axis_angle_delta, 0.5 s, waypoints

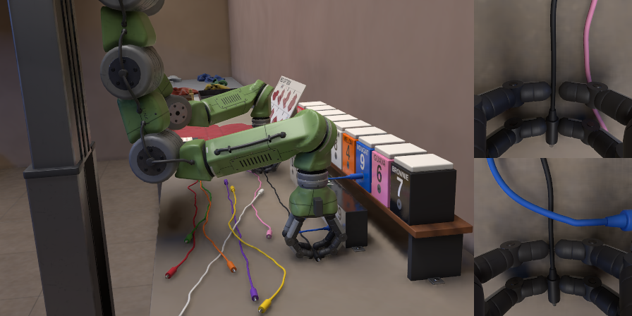R 402 -284 -2, 0 0 -100, 100 -6 0, 4, tips 18 -11 131, 18 10 131, -18 13 131, -18 -12 131. L 419 350 -2, 0 0 -100, -100 5 0, 6, tips 19 12 131, 18 -10 130, -18 -13 131, -18 12 131. Base. Camera 137 -1213 447, 12 96 -24, 99 -14 -5

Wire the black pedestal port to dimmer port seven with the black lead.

right position: 0.0 0.0 -0.1; rotation: 0.69 0.69 0.22 0.2; gripper: 0.0; thumb: 0.0 0.6 -0.1; index: 0.0 -0.8 -0.1; middle: 0.0 -0.3 -0.1; ring: 0.0 0.3 -0.1
left position: 0.0 0.0 -0.1; rotation: -0.64 0.59 -0.50 0.1; gripper: 0.0; thumb: 0.0 -0.7 0.0; index: 0.0 0.6 0.0; middle: 0.0 -0.1 0.0; ring: 0.0 0.1 0.0
base: 0.1 0.0 0.0
